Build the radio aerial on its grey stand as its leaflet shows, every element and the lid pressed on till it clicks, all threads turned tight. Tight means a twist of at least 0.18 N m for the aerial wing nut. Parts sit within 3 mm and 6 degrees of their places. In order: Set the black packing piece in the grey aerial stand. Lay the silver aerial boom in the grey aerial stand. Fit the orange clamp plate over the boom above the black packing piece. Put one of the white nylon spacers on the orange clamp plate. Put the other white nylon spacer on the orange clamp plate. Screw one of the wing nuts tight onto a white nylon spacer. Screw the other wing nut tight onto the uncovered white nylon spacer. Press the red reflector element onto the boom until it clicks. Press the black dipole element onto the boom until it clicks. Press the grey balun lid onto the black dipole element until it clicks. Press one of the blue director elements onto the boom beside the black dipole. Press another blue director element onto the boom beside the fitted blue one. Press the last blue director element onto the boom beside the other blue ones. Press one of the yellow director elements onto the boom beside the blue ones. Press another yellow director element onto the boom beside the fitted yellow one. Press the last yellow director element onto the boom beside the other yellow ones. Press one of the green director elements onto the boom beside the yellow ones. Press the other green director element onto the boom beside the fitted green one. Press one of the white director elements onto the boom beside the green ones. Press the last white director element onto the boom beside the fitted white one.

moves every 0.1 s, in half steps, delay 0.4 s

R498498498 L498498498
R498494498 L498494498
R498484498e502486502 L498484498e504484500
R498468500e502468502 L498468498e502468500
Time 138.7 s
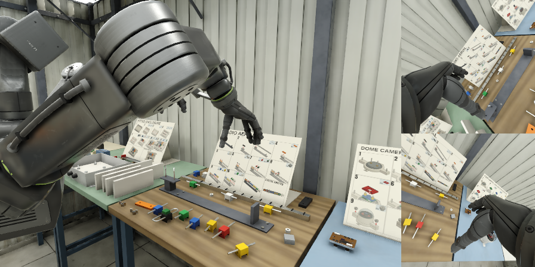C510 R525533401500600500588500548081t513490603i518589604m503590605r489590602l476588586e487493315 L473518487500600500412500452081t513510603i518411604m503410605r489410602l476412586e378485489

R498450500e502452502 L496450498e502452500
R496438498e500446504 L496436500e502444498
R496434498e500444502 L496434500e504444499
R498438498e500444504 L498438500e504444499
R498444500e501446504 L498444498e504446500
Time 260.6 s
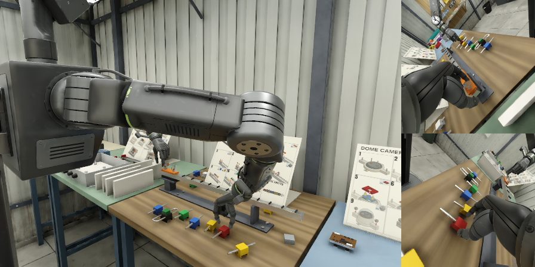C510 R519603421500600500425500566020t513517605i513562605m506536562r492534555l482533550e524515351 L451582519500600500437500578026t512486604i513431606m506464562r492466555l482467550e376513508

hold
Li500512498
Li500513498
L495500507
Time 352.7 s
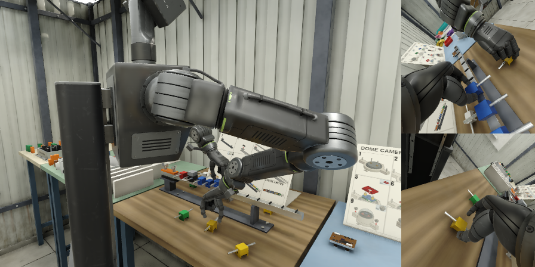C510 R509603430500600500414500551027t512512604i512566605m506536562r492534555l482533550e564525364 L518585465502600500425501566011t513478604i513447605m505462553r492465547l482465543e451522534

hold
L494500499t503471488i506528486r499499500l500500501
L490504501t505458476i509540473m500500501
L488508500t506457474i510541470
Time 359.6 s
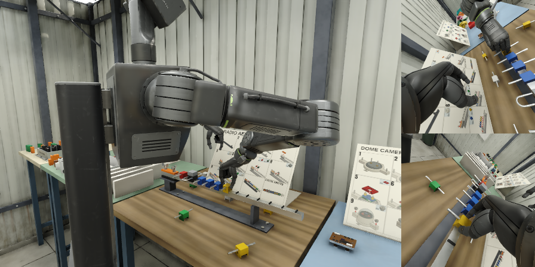C510 R526586459500600501421499561011t514523605i513554605m506537553r492536547l481536543e564518378 L517561505500600499409500542020t512483604i512438605m505463562r491466556l482466549e425507534

R503502490t505542476i509461474
R501508490t506543473i510459471
R501514490t506543473i510458470
R499518492t506541475m500500499
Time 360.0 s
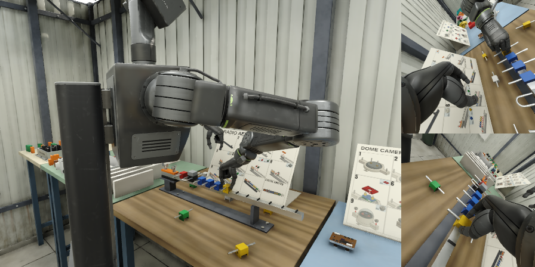C510 R526587459500600501421500561010t513523604i513554605m506537553r492536547l482535543e564518378 L517561505500600499409500542020t512483604i512438605m505463562r491466556l482466549e425507534

R499524494t505538477i511454469l500501500
R497526496
R497528496498498500500t506538476i511454471
R497528496
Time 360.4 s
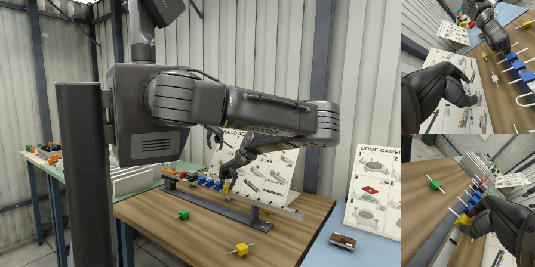C510 R526587458500600501421499561007t513528603i512557605m506537554r492536547l482535543e564519377 L517561505500600500409500542020t512483604i512438605m505463562r491466556l482466549e425507534

R497526496
R497518496
R494508497
R496500498
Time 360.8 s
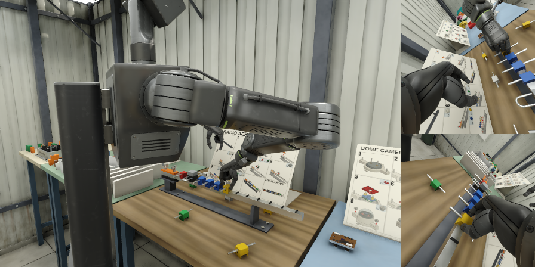C510 R526588458500600502421499561007t513528603i512558604m506537553r492536547l482536543e564520377 L517561505500600500409500542020t512483604i512438605m505463562r491466556l482466549e426507534

R496494498
R496492498e502488502
R496490498
hold
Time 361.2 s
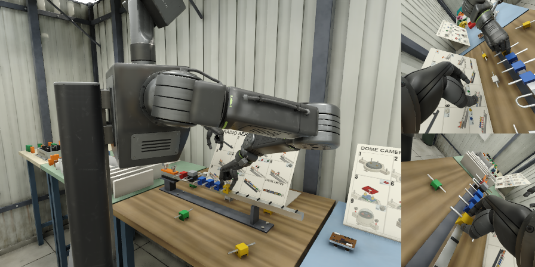C510 R526588458500600501421499561007t513529602i512558604m506537553r492536547l482536543e564520377 L517561505500600500409500542020t512483604i512438605m505463562r491466556l482466549e426507534

hold
hold
R496494501t503521491i505473491 Lt501505501i501496500
R494494503t500499500i500499500
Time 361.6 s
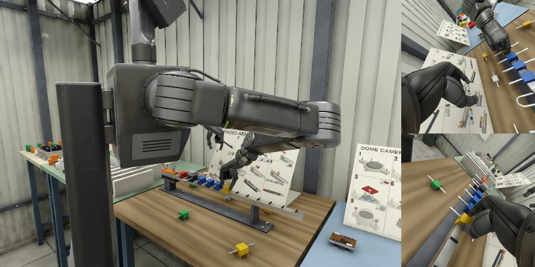C510 R526587458500600500421500561007t513529603i512559605m506537553r492536547l482536543e564518378 L517561505500600499409500542020t512483604i512438605m505463562r491466556l482466549e425507534

Ri500501500 Lt500504500i500496500
R496492500t500501499i500503500 L499500494
R498478498t500502499i500504500 L500506480500502500500
R503462494500502500500t500501499i500504500 L503512458500506500500
R515450474500514500500t500500499 L506522432500510498500
